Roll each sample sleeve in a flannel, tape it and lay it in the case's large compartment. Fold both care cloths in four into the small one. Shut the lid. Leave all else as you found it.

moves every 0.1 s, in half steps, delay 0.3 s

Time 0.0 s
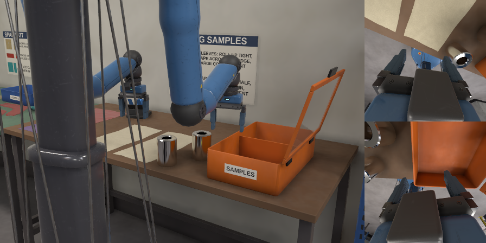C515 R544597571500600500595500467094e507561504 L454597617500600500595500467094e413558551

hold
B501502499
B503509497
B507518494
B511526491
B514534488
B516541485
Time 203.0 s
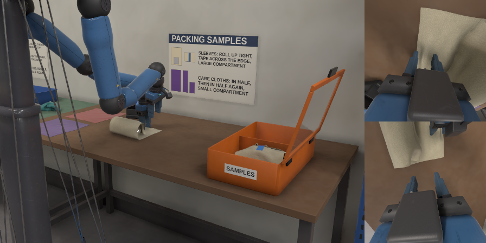C515 R470611681491595530554479581046e436577598 L454639718500600500441500419036e392551678

L494502494500502500490
L494500494500500500490
L494502494
L494502494500500500492
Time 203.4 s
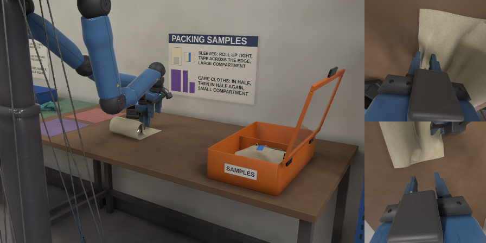C515 R470611682491595530554479581046e436577598 L454639718500600501442500419023e391552677

L495502492
L495502492500500502495
L495502492
L494502494
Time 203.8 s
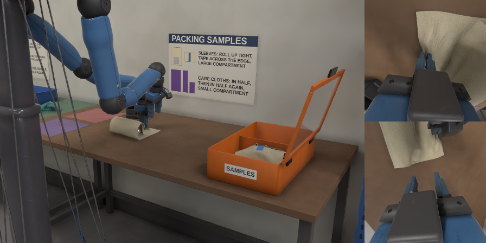C515 R470611682491595530554479581046e436577598 L453639717500600501442501419007e389554676

L494502494
L494502494
hold
L496502498
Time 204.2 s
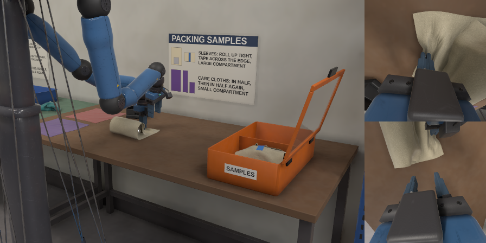C515 R470611682491595530554479581046e436577598 L452639715500600501442500419002e388556674

L498502498
hold
hold
L502474500
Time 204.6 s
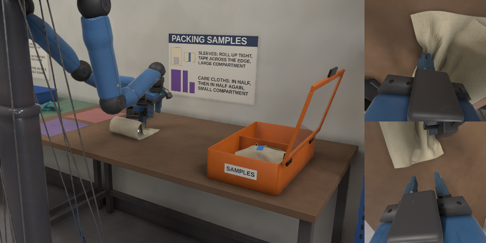C515 R470611682491595530554479581046e436577598 L451639714500600501442500419002e387557674

L506446500
L501432492504500496500
L487430481508500493500
L476436468513502491500
L472444462513500491500
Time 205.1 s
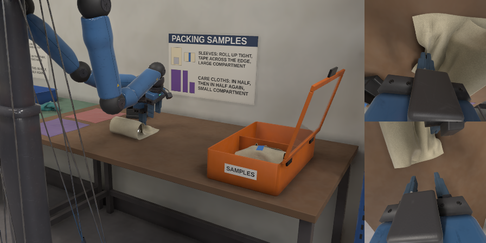C515 R470611682491595530554479581046e436577598 L452634715500600501442500419002e386558673

L470458460513500491500
L471470458510500493500
L470484460508500495500
L474494464508500495500
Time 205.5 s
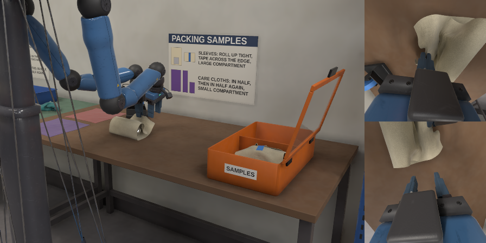C515 R470611682491595530554479581046e436577598 L448619709506599509442511419002e375567664

L476500466508500495500
L478502469506500494500
L480504473506500496500
L482504475504500498500
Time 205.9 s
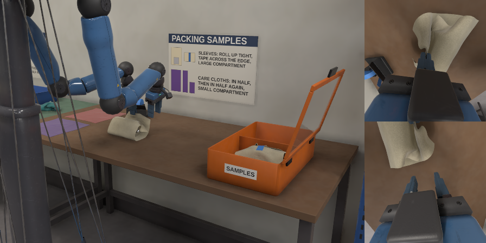C515 R470611682491595530554479581046e436577598 L442615700512598517443520420002e364573656

L483502477
L483502477
L485502477
L485500479
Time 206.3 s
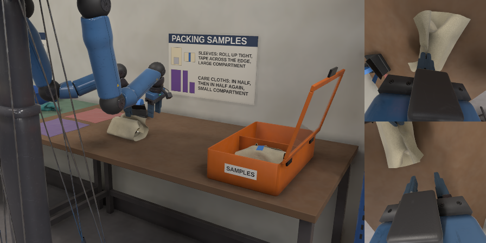C515 R470611682491595530554479581046e436577598 L437616694515597521444526422002e357576651

L485500481
L487500481
L487500483
L489500485
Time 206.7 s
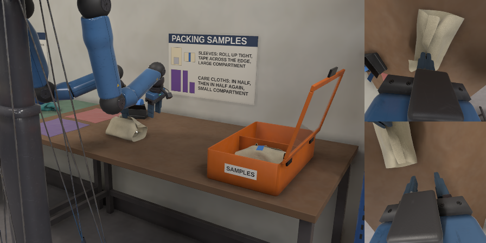C515 R470611682491595530554479581046e436577598 L434616689514597521444526422002e352577648

L491500485
L491502485
L491502487
L493502492
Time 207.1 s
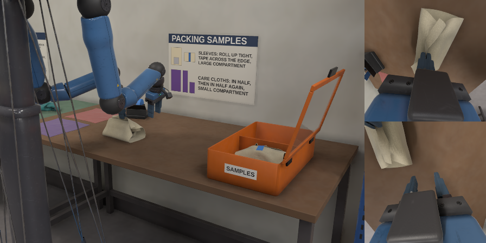C515 R470611682491595530554479581046e436577598 L431616685515597521444526422002e349577647

L496500496
hold
L500500500
hold
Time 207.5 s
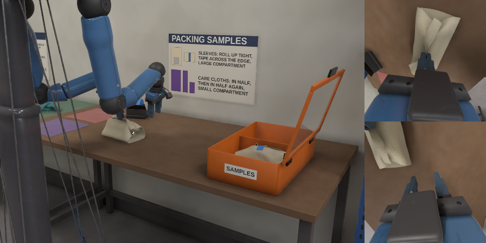C515 R470611682491595530554479581046e436577598 L429617682515597521443526422002e346578646

hold
hold
hold
hold
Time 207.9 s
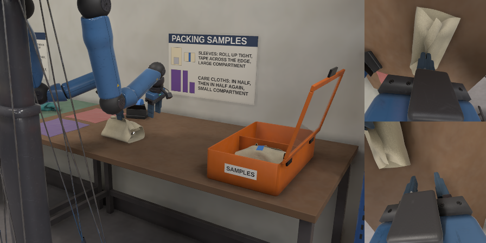C515 R470611682491595530554479581046e436577598 L429617682514597521443525422002e346578646

hold
L502500506 B498500500
L505500512 B494499500
L507498516 B491498500
L509498517502500498500 B489498500
L511498519 B487497500
L509498523 B486497500
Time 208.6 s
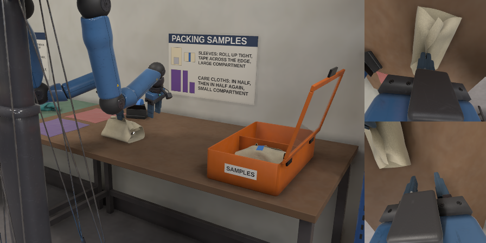C515 R469611681491595530554479581046e435577597 L429617683514597521444525421002e347578645

L509498523 B487497500
L509500523 B489498500
L507500520 B491499500
L505500514 B494499501
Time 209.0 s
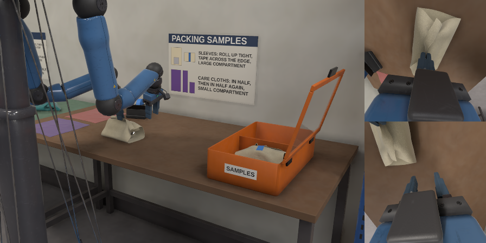C515 R467611675491595530554479581046e433577591 L429617682515597521444526422002e348577641

B497499500
L502500502
hold
hold
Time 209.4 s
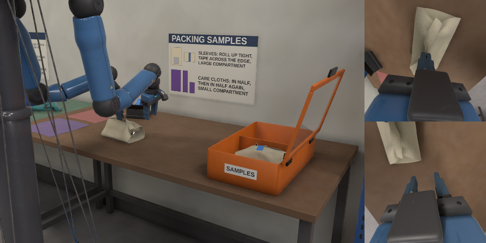C515 R465611671491595530554479581046e431577588 L429617682515597521444526422002e348577639

hold
hold
hold
hold
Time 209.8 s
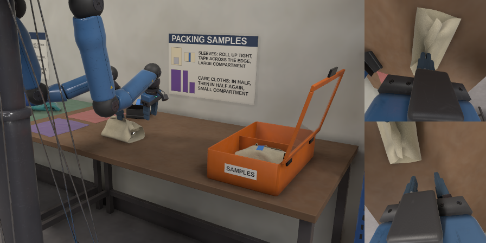C515 R466611671491595530554479581046e432577587 L429617682515597521444526422002e348577639

hold
hold
R485500483511502489491
R468500464519502479483
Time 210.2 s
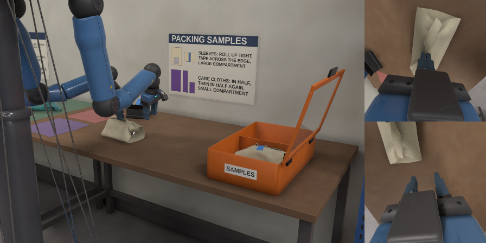C515 R465611671491595530554479581046e432577587 L429617682515596522444526422002e348577639

R458500461522504475500 L498498498492500505500
R456500467524504473475 L498498498483500511500
R457502475524504473500 L500498500481500513500
R457504483524504475485 L502500500481500515500
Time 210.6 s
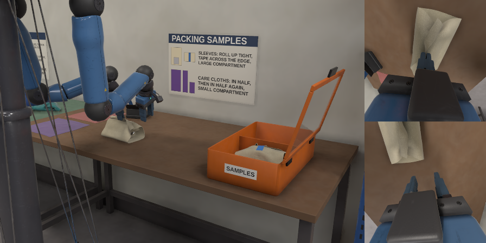C515 R461611667502592539552466578046e426578578 L429617682514597520443525421002e348577639

R452508491521506477500 L502500502481500515500
R444510494519510477495 L500500500481500515500
R434514502517512477500 L498500500481500515500
R429520510517510477493 L498498500481500513500
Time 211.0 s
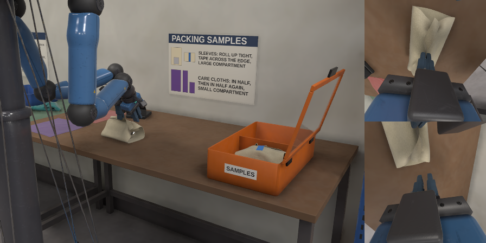C515 R451612661521582554546443568014e418577556 L429617682504600506442507419002e356575643

R433522518519510477500 L500498500488500507500
R438520526519510479500
R444520533513508485500
R450524537506504492500
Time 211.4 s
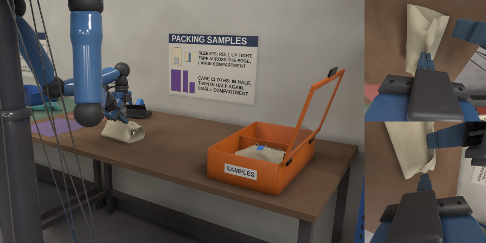C515 R437615662539568562539427556000e426575547 L429616682494600493442491419002e363572648

R462524536504500498500
R474524530
R492520526502500500500
R509516521
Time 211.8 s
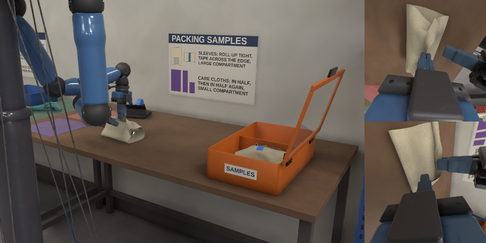C515 R425620670549558565534419547000e429577558 L429616682494599492442490419002e364571649

R513514513
R507508510
R504504506
R504502504
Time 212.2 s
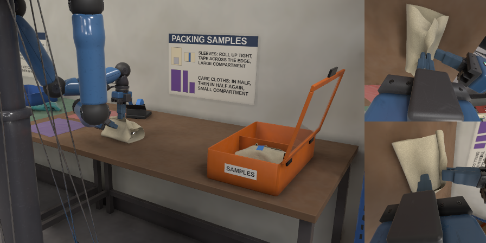C515 R424625675549557566534418546000e427578564 L429616682494599492442490419002e364571649

R502502502
hold
hold
R502500500
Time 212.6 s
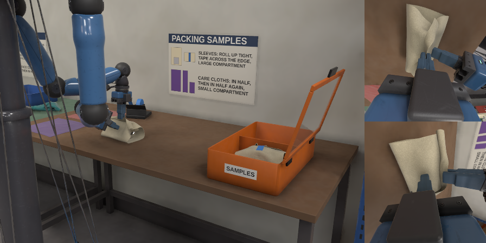C515 R425626677549557566534418546000e426578565 L429616682494599492442490419002e364571649

R502502502
hold
hold
hold
hold
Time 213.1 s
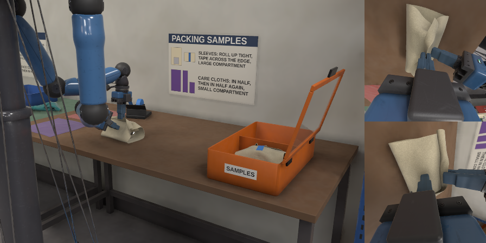C515 R425626677549557566534418546000e426578565 L429616682494599492442490419002e364571649

L500492500502500500500
L500484502504500498500
L502478506
L505474510502500498500
L511472515504500496500
